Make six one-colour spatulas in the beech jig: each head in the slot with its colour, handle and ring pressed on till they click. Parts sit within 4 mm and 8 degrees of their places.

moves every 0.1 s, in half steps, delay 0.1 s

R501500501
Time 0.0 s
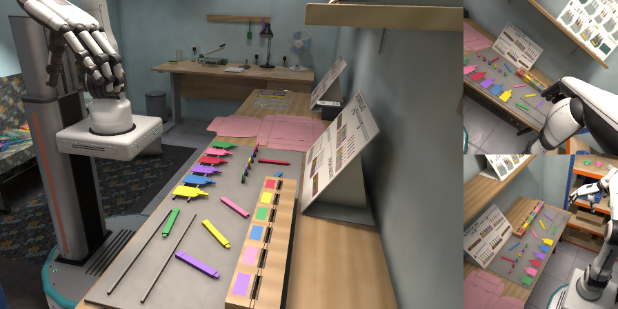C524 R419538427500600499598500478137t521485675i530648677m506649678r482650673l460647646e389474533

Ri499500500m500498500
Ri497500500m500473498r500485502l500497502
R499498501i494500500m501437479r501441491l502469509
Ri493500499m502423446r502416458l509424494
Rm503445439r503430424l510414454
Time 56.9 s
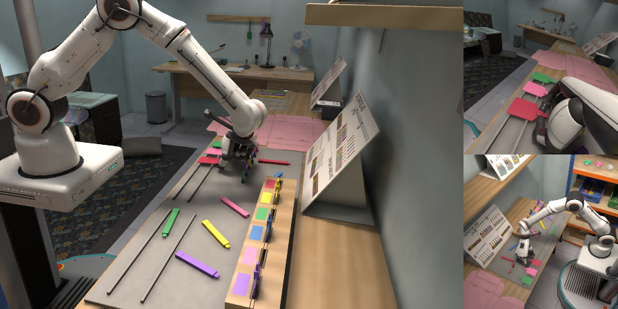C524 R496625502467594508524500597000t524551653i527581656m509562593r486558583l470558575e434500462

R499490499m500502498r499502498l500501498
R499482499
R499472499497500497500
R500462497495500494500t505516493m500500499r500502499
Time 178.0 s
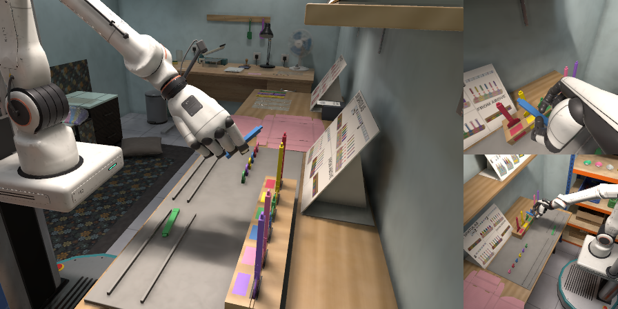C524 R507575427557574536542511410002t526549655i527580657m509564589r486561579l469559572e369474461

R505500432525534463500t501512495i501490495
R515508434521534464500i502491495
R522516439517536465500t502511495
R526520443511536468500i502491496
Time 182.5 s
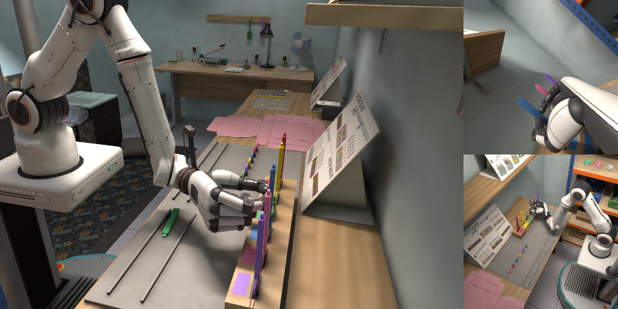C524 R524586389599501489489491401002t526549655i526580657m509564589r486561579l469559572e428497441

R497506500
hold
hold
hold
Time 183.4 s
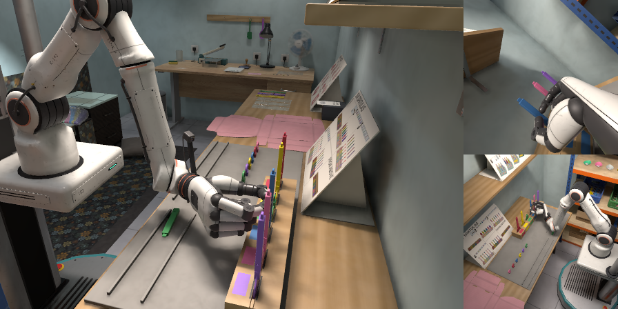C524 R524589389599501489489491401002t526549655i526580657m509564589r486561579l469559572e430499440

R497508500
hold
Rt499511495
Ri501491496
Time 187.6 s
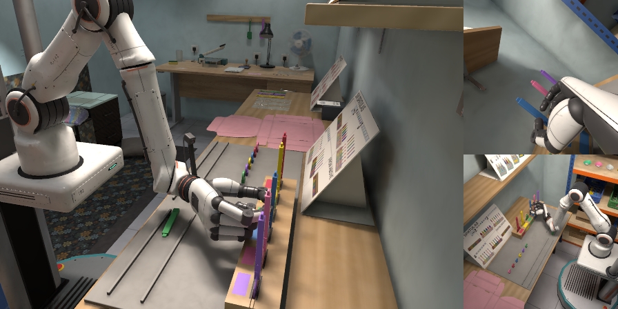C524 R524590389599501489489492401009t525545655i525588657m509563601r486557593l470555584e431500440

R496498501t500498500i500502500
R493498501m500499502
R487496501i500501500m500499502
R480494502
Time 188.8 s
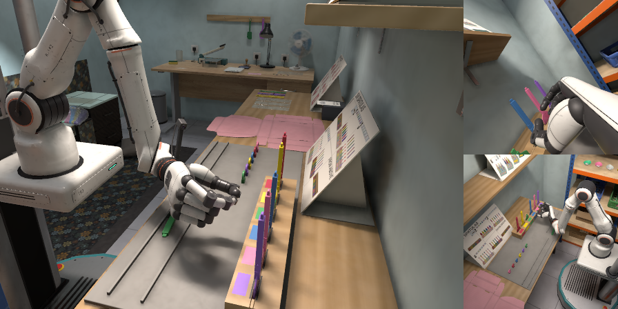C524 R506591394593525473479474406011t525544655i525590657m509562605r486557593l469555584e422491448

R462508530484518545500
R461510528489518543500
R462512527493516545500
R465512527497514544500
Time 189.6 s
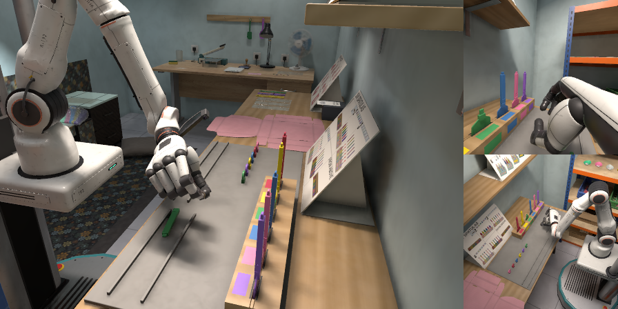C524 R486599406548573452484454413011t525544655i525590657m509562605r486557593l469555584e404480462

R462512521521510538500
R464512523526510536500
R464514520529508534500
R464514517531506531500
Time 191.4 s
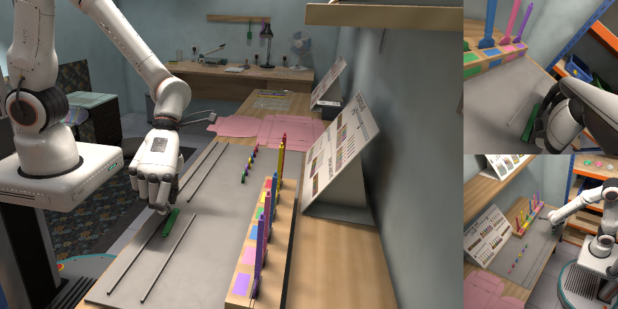C524 R464613418500600499488499401011t525544655i525590657m509562605r486557593l469555584e391476458

hold
hold
R500500500
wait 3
R500508500
R500516500501500499500
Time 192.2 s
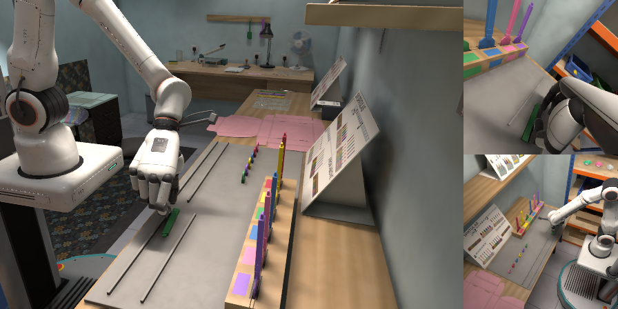C524 R464614418500600499488499401011t525544655i525590657m509562605r486557593l469555584e391476458

R500526500
R500532500
R500530500
R499522501
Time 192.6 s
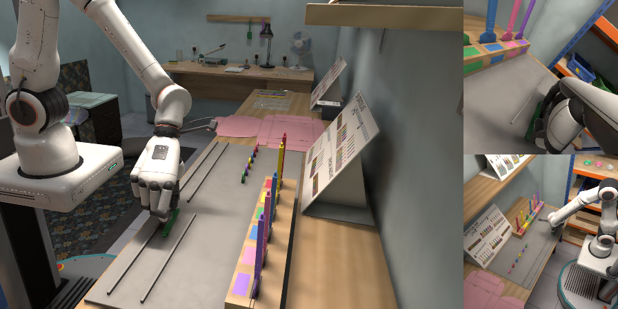C524 R465620418500600500488500401011t525544655i525590657m509562605r486557593l469555584e397478458

R497514500
R499504499
R499502499
hold
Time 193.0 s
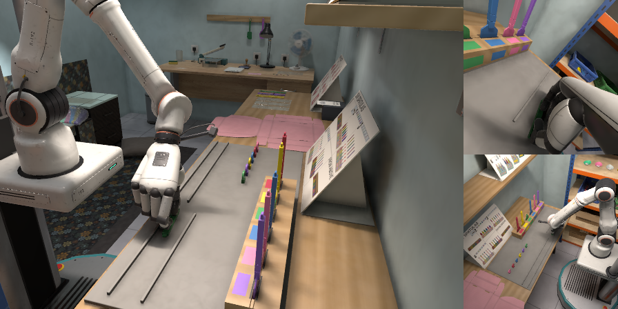C524 R465623418500600500488500401011t525544655i525589656m509562605r486557593l469555584e398478458

hold
R498502504
R500502511i499501501
R501502521
R502502531
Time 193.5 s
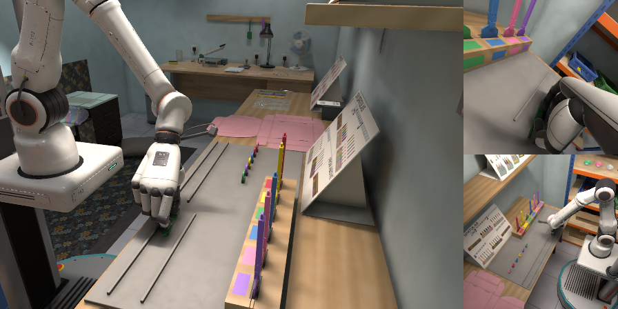C524 R465623419501600499488500401011t525544655i525589656m509562605r486557593l469555584e399478458

R503502535
R503504538
R503504538
R503502535
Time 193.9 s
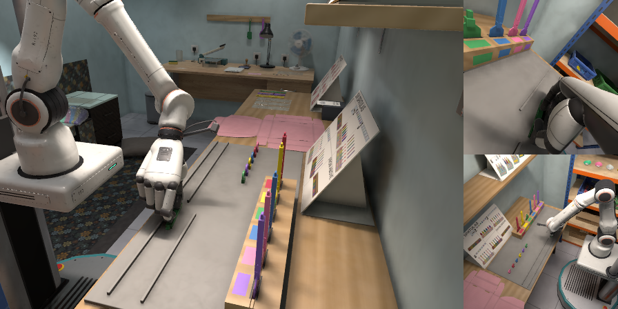C524 R465623426501600499488499401011t525543655i525590656m509562605r486557593l469555584e399478460

R502498528
R502490520
R501476510
R500462503
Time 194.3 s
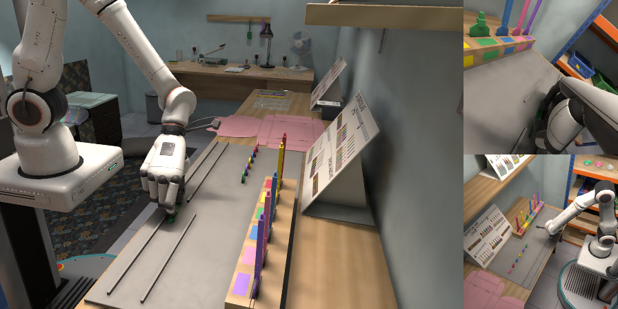C524 R466621433501600499488499401011t525543655i525590657m509562605r486557593l469555584e398478462

R500460500
R499466499
R499482499
R499492499
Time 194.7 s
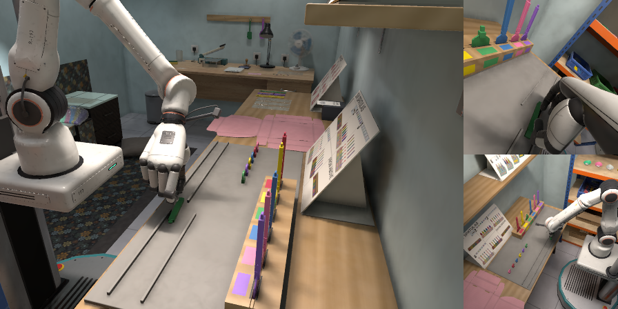C524 R466613433501600500488500401011t525543655i525590657m509562605r486557593l469555584e392476461

hold
hold
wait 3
R499494499
R496490496
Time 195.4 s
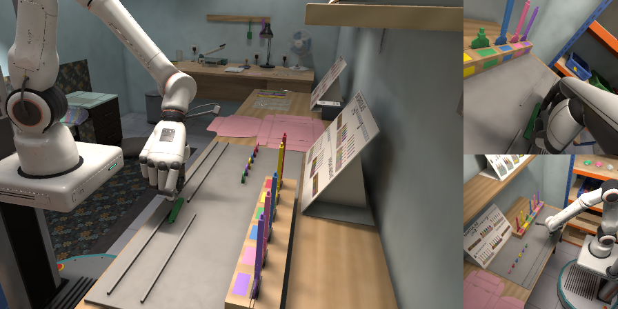C524 R466613433500600500488500401011t525543655i525590657m509562605r486557593l469555584e392476461

R496492493
R497498494
R496502496
R496504496
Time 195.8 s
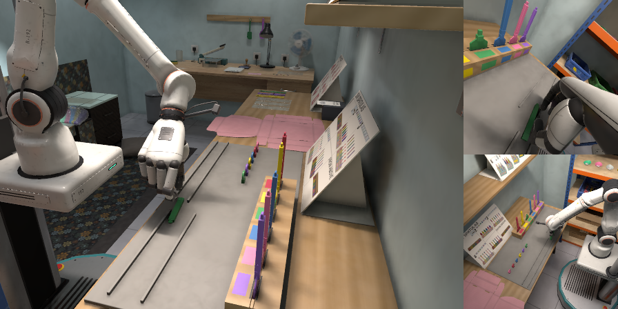C524 R466612432500600500488500401011t525543655i525590657m509562605r486557593l469555584e390476461

R497506497
R499508499
hold
hold
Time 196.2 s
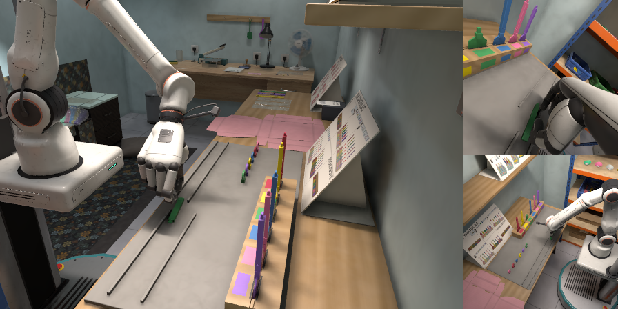C524 R465613431500600500488500401011t525543655i525590657m509562605r486557593l469555584e391476461

hold
hold
hold
R499508499
R499516499
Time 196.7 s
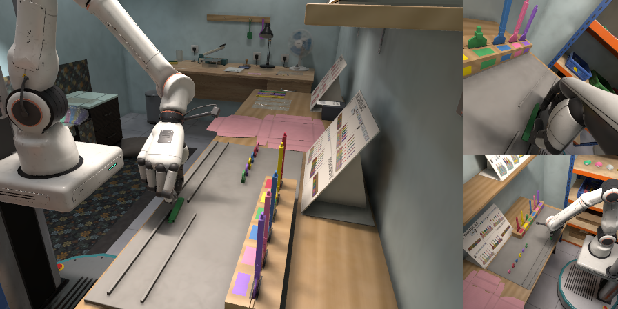C524 R465614431500600500488500401011t525543655i525590657m509562605r486557593l469555584e391476461

R500526500
R500532500
R500528500
R500520500
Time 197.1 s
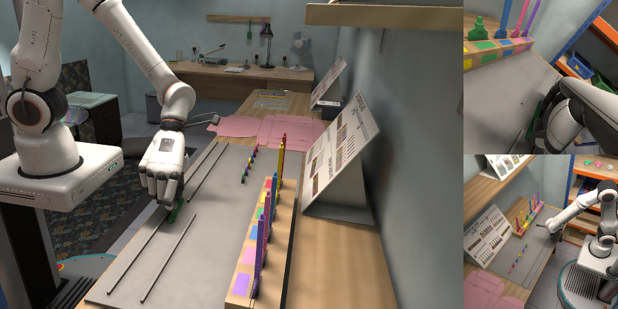C524 R466620431500600500488500401011t525543655i525590657m509562605r486557593l469555584e396477461

R499512499
R499506499
hold
hold
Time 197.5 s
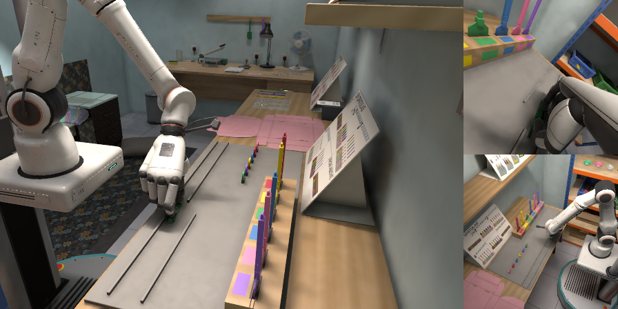C524 R466622431500600500488500401011t525543655i525590657m509562605r486557593l469555584e399478462

R501500504
R505500509
R509498513i500499500
R509494513
R505480509
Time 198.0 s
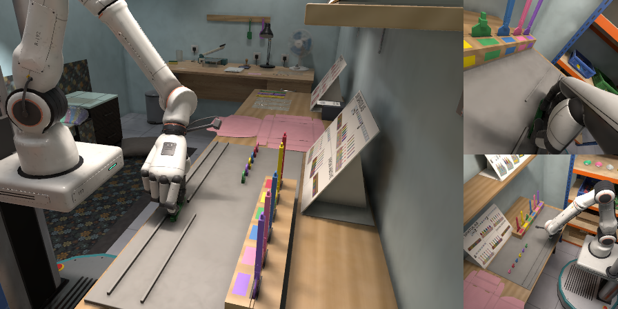C524 R467622433500600500488500401011t525543655i525590657m509562605r486557593l469555584e400479462

R500464503
R500458500500498500500
R499464499
R499478499
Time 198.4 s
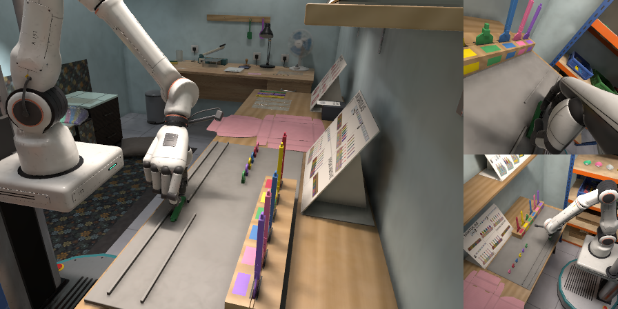C524 R468616434501600499489499401011t525543655i525589657m509562605r486557593l469555584e395477462

R500490500
R500496500
hold
hold
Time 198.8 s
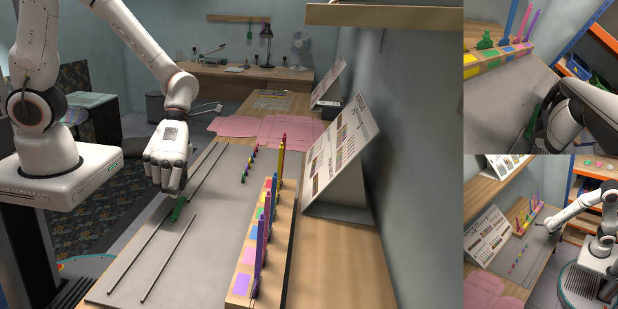C524 R468613434500600499489499401011t525543655i525589657m509562605r486557593l469555584e393476462

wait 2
R497496497
R495492494
R495494494
R495498494
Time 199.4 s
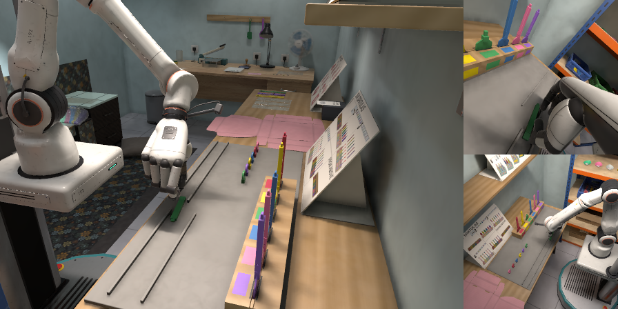C524 R467612434500600499489499401011t525543655i525589657m509562605r486557593l469555584e392476462

R495502494
R495504494
R494506497
R497508500
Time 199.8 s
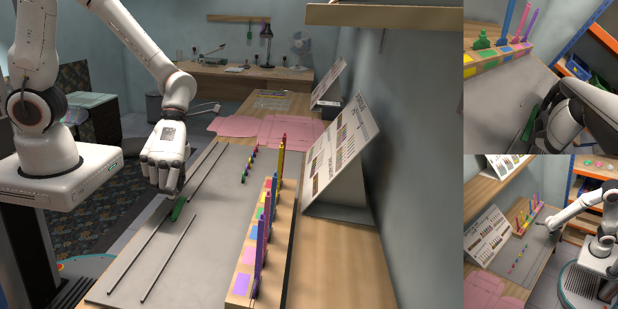C524 R466613433500600499489499401011t525543655i525589657m509562605r486557593l469555584e391476461

hold
R499502499
hold
hold
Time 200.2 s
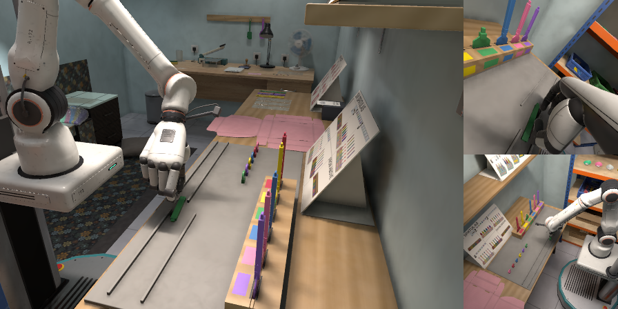C524 R466614433500600499489499401011t525543655i525589657m509562605r486557593l469555584e392476461

hold
R500506500
R500516500
R500526500
R500532500
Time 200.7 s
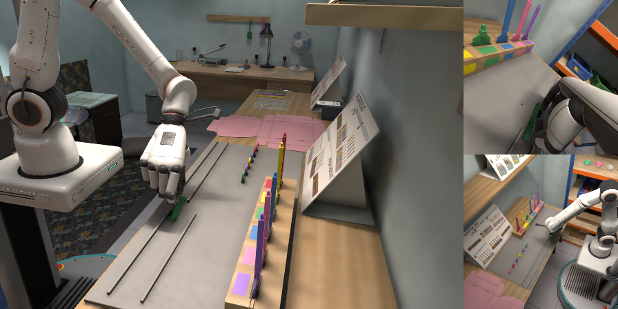C524 R466616433500600499489499401011t525543655i525589657m509562605r486557593l469555584e394477462

R500530500
R499522499
R499512499
R499506499
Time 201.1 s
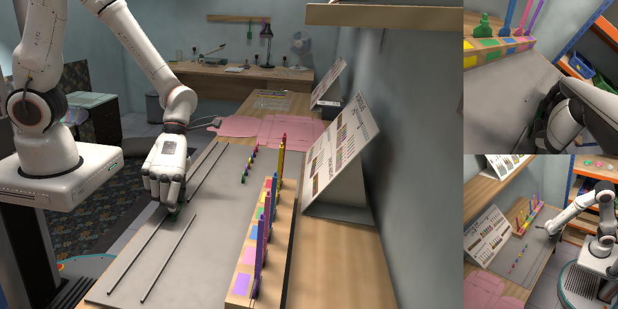C524 R467622433500600499489499401011t525543655i525589657m509562605r486557593l469555584e399478462

hold
Ri500501500
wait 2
R497500494
R496500490
R496498484
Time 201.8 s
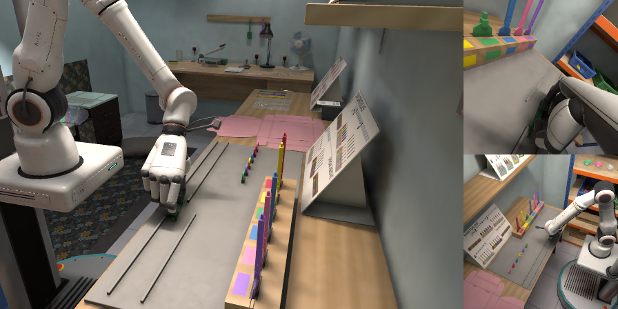C524 R467623432500600499489499401011t525543655i525589656m509562605r486557593l469555584e400479462

R495492483
R495478488
R497464494
R499460499
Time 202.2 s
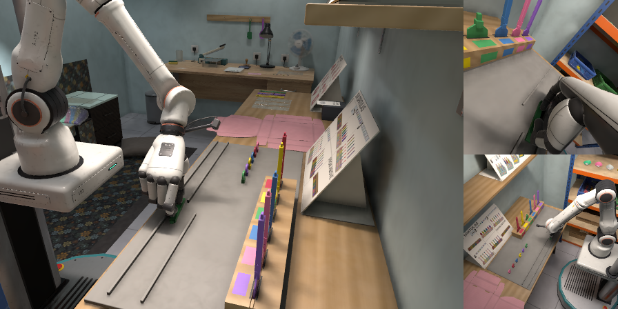C524 R466620429500600500489500401011t525543655i525590656m509562605r486557593l469555584e397478461

R499464499
R500476500
R500490500
hold
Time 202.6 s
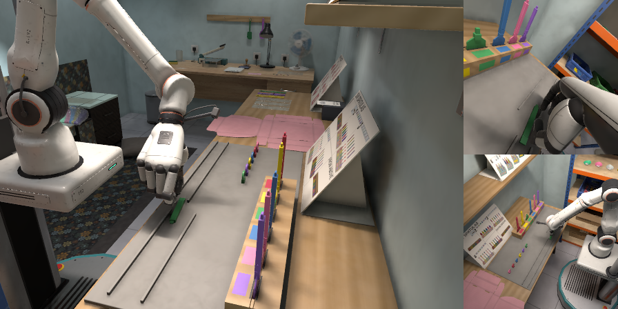C524 R466613429500600499489499401011t525543655i525590656m509562605r486557593l469555584e391476461

R499498499
hold
hold
hold
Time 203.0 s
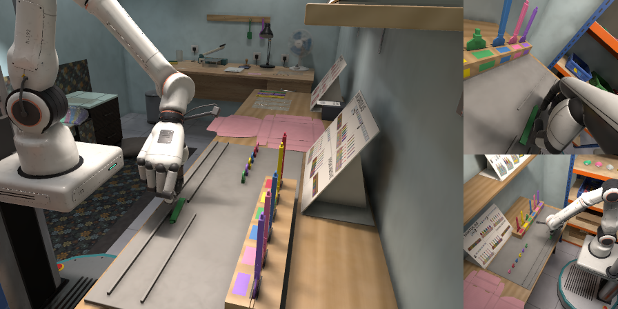C524 R466613429500600499489499401011t525543655i525590656m509562605r486557593l469555584e391476461

R499496501
R500492503
R501494504
R501498504
R498502504
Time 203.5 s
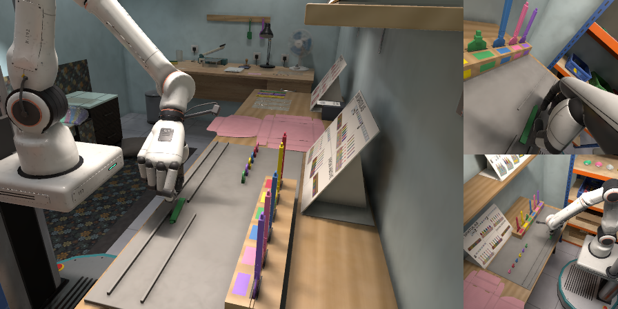C524 R466612430500600499489499401011t525543655i525590656m509562605r486557593l469555584e390476461

R498504504
R500506503
R500508500
hold
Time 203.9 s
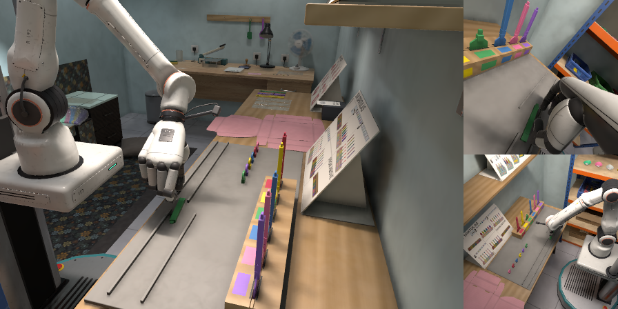C524 R466613431500600499489499401011t525543655i525590656m509562605r486557593l469555584e392476461

hold
hold
hold
hold
R499508499
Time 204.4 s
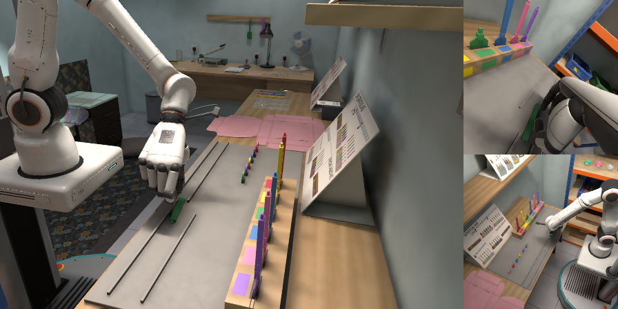C524 R466613431500600499489499401011t525543655i525590656m509562605r486557593l469555584e392476461

R500516500
R500526500
R500532500
R499530499
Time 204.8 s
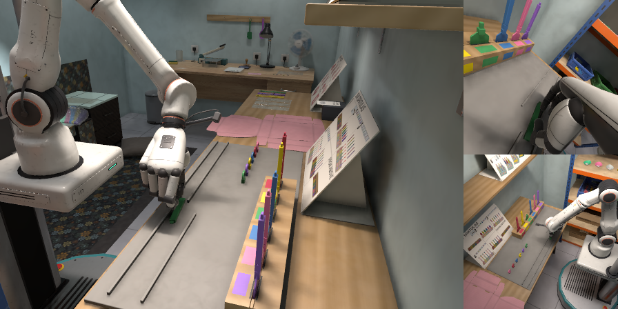C524 R466619431500600499489499401011t525543655i525590656m509562605r486557593l469555584e397478461

R499522501
R499512501
R499506499
hold
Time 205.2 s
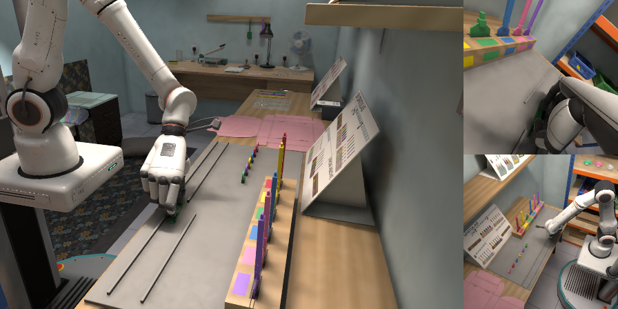C524 R466623431500600499489499401011t525543655i525590656m509562605r486557593l469555584e400479462

hold
hold
R500500503
R501502507
R502502511
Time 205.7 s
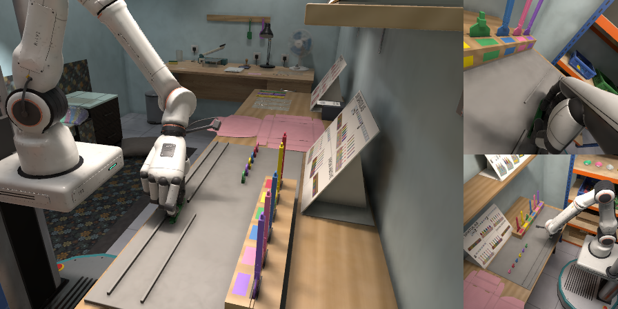C524 R466623431500600499489499401011t525543655i525590656m509562605r486557593l469555584e400479462

R502500517i500500501
R502492514
R501482507
R500468503
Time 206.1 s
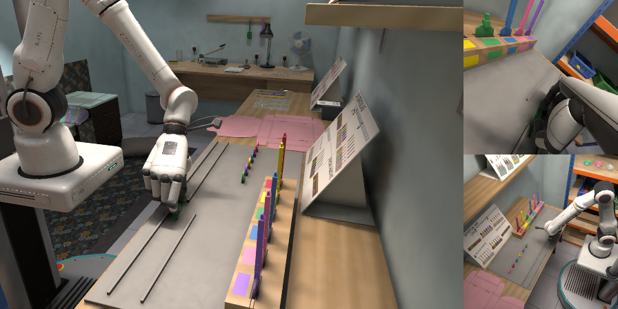C524 R467622434500600499489499401011t525543655i525590657m509562605r486557593l469555584e400479462

R499460501
R500464500
R500476500
R499486499
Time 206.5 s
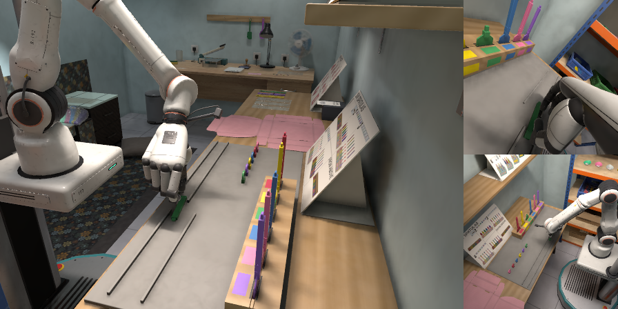C524 R467615435501600499489499401011t525543655i525590657m509562605r486557593l469555584e394477462

hold
hold
hold
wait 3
B496500500
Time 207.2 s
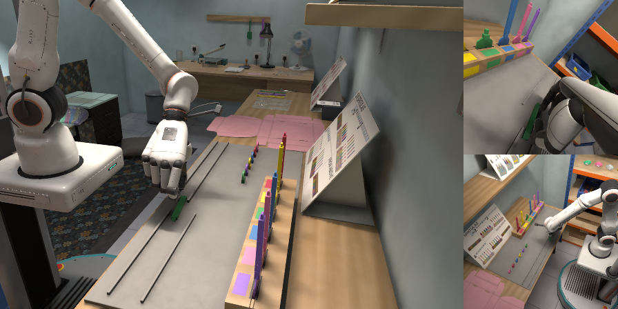C524 R467613435500600499489499401011t525543655i525590657m509562605r486557593l469555584e392476462

B484500500
B468500500
B456500500
B451500500
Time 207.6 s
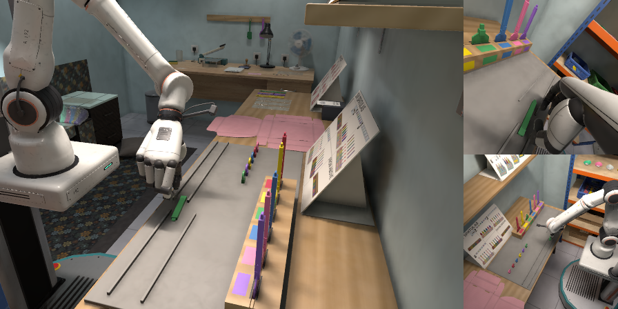C524 R461613436500600500489500401011t525543655i525590657m509562605r486557593l469556584e386476463

B453500499
B460500500
B473500500
hold
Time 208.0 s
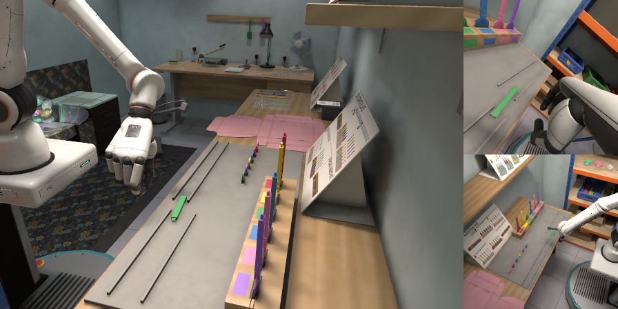C524 R441613439500600500489500401011t525543655i525590657m509562605r486557593l469555584e366476467

hold
R504500502500494497500 B500500500
R501496501500486494500
R506496500500476492500
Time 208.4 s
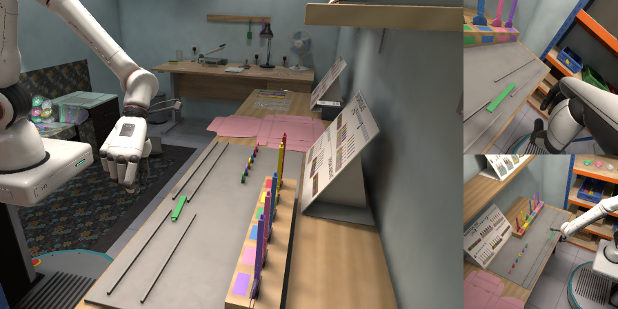C524 R439613440502600500492500400011t525543655i525590657m509562605r486557593l469556584e361476468

R518498499502468490500
R524496497500460489500
R527496497500454486500
R530496497502452487500
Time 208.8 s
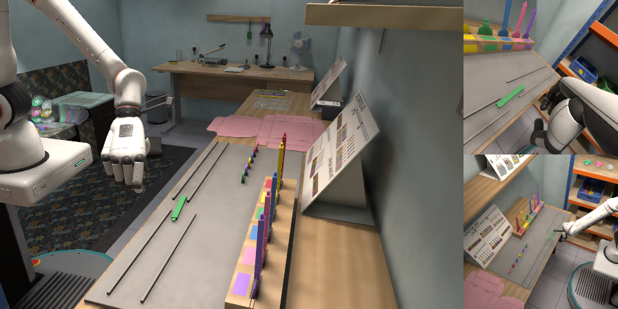C524 R444612439508600502519500402011t525543655i525590657m509562605r486557593l469556584e353475467

R531494495500450489500
R534492495500448489500
R534494495502448490500
R536494494502448493500
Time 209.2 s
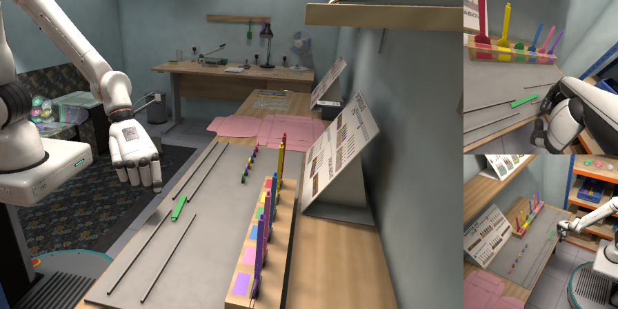C524 R451612438513599507551499414011t525543655i525590657m509562605r486557593l469556584e350474466

R537492496502448496500
R535490497500448497500
R534490495499448499500
R534492495499450499500
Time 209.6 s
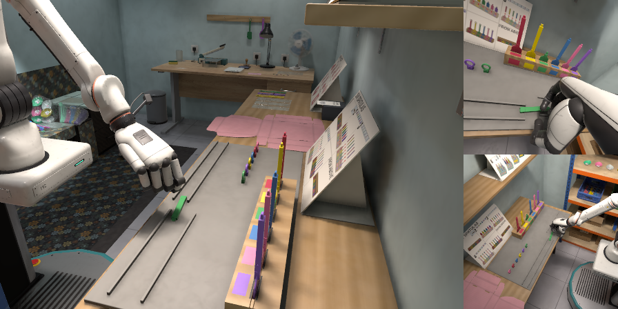C524 R459611437510599512581499441011t525543655i525590657m509562605r486557593l469556584e353475463

R534494495499450499500
R528500495499456499500
R524506497499464499500
R517510498500476500500
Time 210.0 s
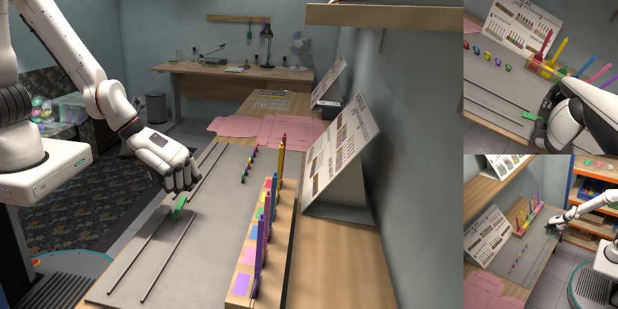C524 R466612436504599513597499475011t525543655i525590657m509562605r486557593l469556584e361476459

R510512499500486500500
R504510502
R500508503501498499500
R497504503
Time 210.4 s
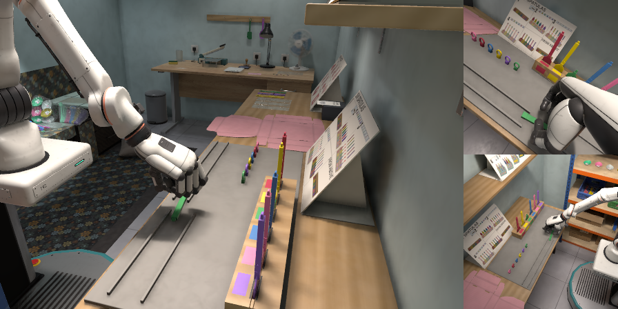C524 R469615436502599513599500488011t525543655i525590657m509562605r486557593l469556584e367478455

R499502501
hold
hold
hold
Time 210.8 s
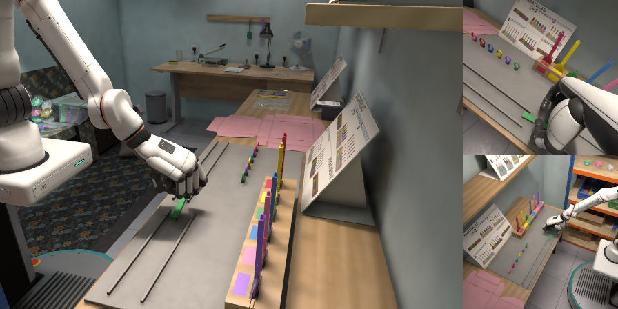C524 R469615436502599514599499489011t525543655i525590657m509562605r486557593l469556584e367478455

hold
hold
R498500504
hold
R497500503
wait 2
R497506503
